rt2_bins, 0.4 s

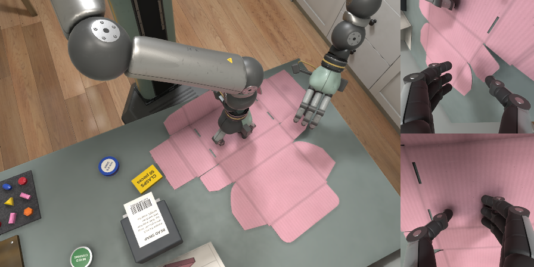R 521 -67 20, 0 0 -100, 1 100 0, 50, tips 0 -36 145, 23 33 146, 0 32 146, -23 33 146. L 616 126 77, 29 -54 -79, -35 71 -61, 60, tips 0 42 146, 23 -35 147, 0 -35 147, -23 -35 147. Base. Camera 769 -356 835, -34 24 -91, 58 81 0

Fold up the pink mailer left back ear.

0 128 128 128 128 128 128 184 128 129 128 128 128 128 128 128 128 128 128 129 127 148 107 128 128 128 152 128 128 128 128 128 128 128 128 128 128 128 128 128 128 128
